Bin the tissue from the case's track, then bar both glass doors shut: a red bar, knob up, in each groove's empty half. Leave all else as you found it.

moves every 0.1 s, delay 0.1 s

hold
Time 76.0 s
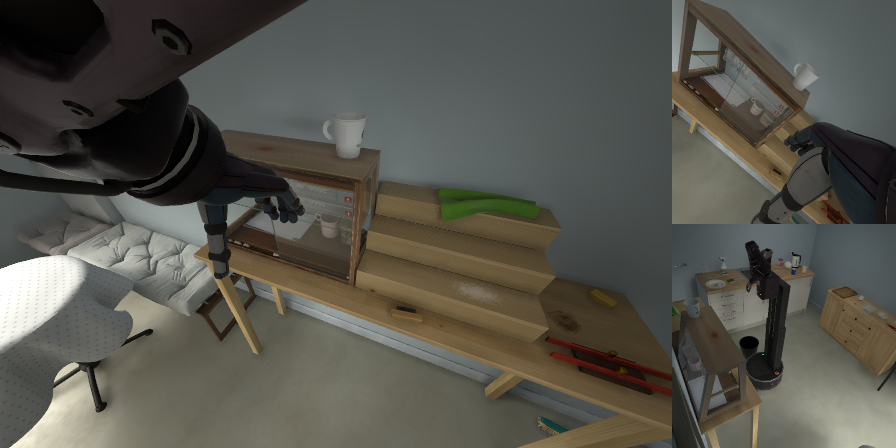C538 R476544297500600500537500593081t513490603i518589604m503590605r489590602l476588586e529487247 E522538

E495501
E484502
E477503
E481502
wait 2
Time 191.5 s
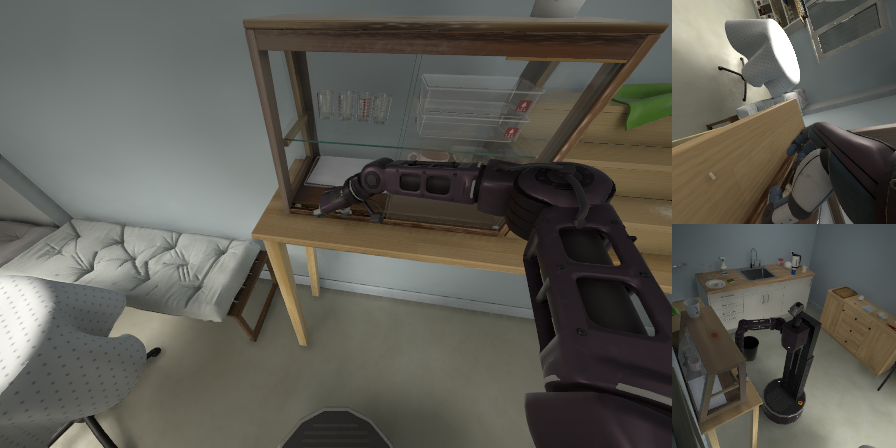C545 R498606362500590543400501497027t513512591i513567592m505537562r492534556l482533550e570547304 E500545

R500493513512511501500e490478500
R499500516512510501500e493497502
R498506518511509501500e498517504
R498506513508507501500e501519503
Re502510501
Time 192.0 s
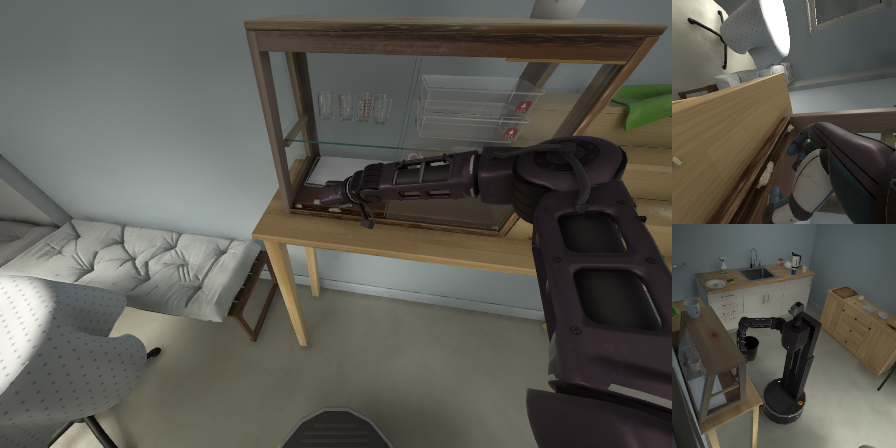C545 R499604370507580560401498514028t513512591i513567592m505537562r492534556l482533550e567541305 E500545

hold
hold
hold
R500507501
R501514502
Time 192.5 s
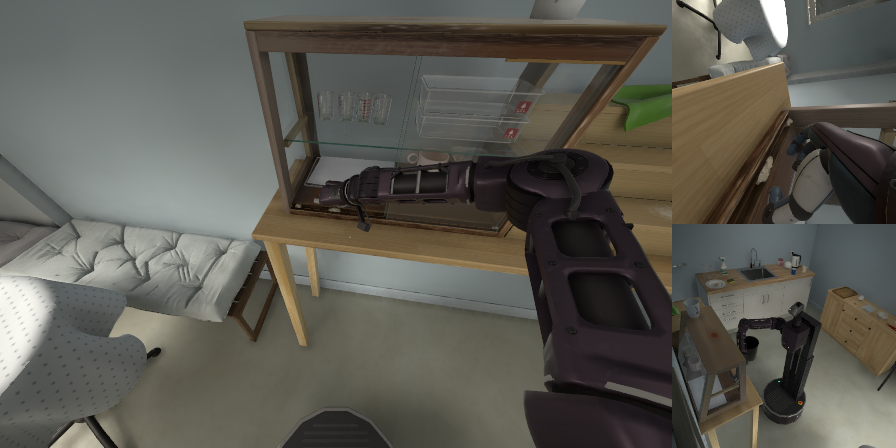C545 R499604372509578563402497517028t513512591i513567592m505537562r492534556l482533550e567544305 E500545

R500515502
R499510500
R499505499
hold
Rt503499500
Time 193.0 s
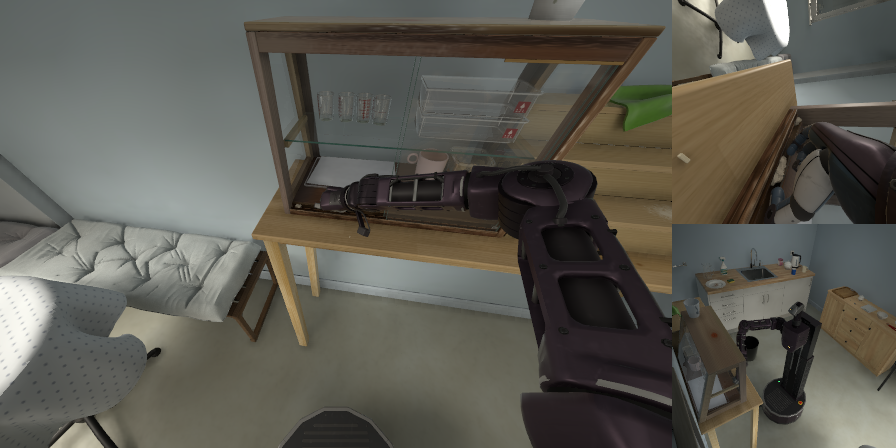C545 R499609373509577563402497517027t511512591i513567592m505537562r492534556l482533550e567548306 E500545

hold
Rt504499500
hold
R499501500
R499499498t501500500
R499501499
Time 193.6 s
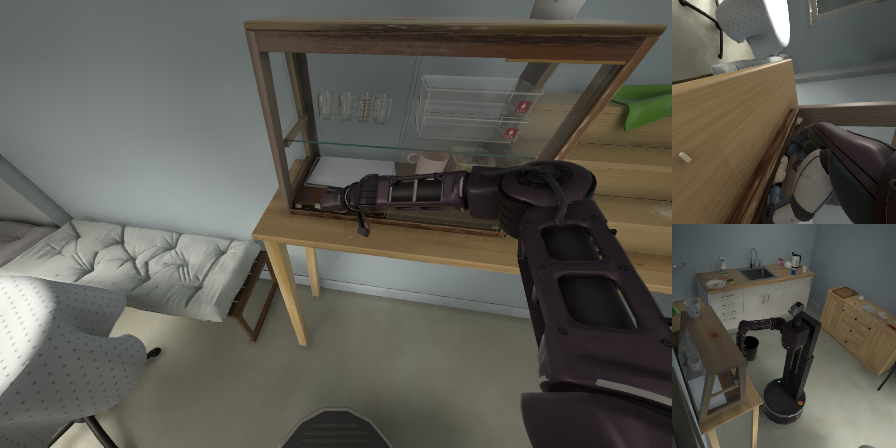C545 R499610372509578562402498517028t513511590i513567591m505537562r492534556l482533550e567548305 E500545

hold
R499501499
hold
R499501499
hold
Rt501504500i500494500
Rt502511500i501488500
R499500499t502511500i501488500
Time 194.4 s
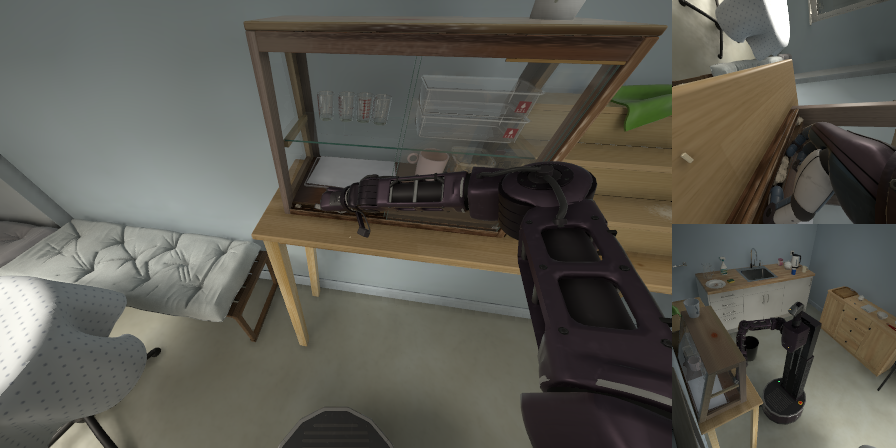C545 R500610372509578562402497517025t512513590i513564592m505537562r492534556l482533550e567549305 E500545

Rt502509500i501490500
Ri501495500
R499500499t502505500i501495500
Rt501503500i500498499
Rt501499499i501494498m500500499r500500498l500500499
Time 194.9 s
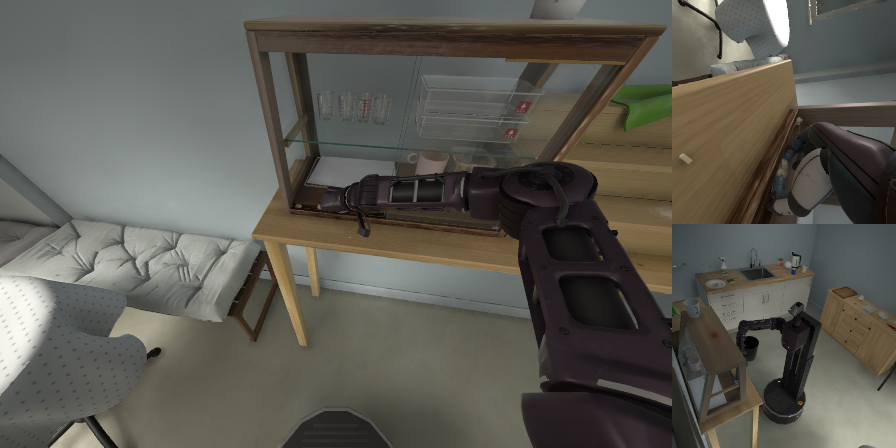C545 R499609372509578563402497517010t514523591i515554592m505537562r492534556l482533550e567549305 E500545

Rt501500499i501493498m500500497l500500498
Rr500500497
Rt501502499m500500497l501500498
Ri501495499m500500497r500500498l501500498
Rt501503499r500500498
Rm500500498r500500498l500501498
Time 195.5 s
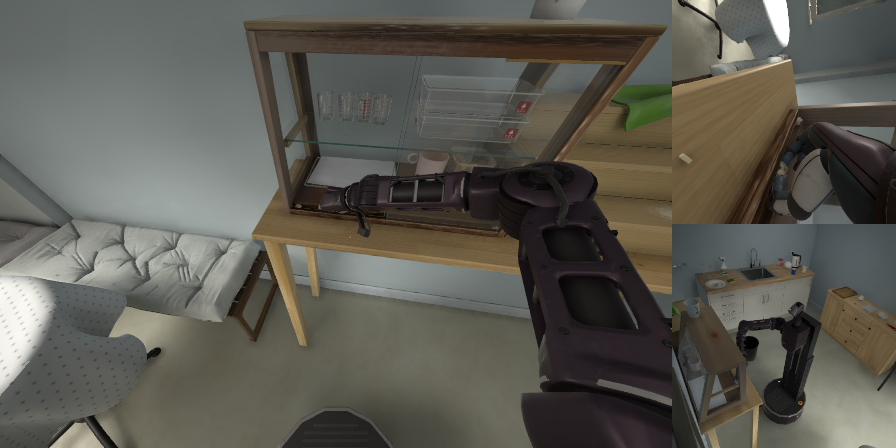C545 R499610372509578563402497517008t514523590i515549591m505537557r492534552l483533547e567548305 E500545

Rr500501498
Rt501502499i501496499
Rt501502499
hold
Rt501502499i500495499
Ri500496499
Rm500500501r499500500l500500501
Rm500500502r499500501
Rr500500502l500500502
R502500499m500500502
R505500498t501500500i500498500m500500502r500500502
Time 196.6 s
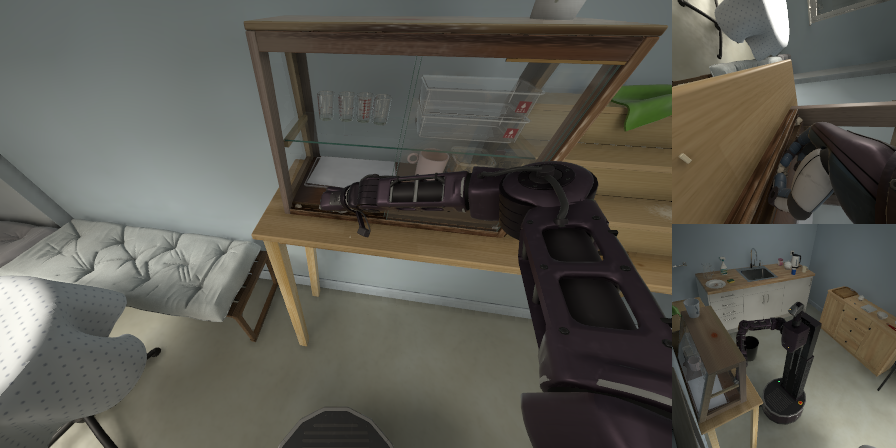C545 R499609372509578563402497517004t514525590i516547592m505536558r491534551l482534546e567548305 E500545

R507499498m500500502l500499501
R509498498
R509497498m500500501r500500501
R509496498m500500501l501500501
R508495498
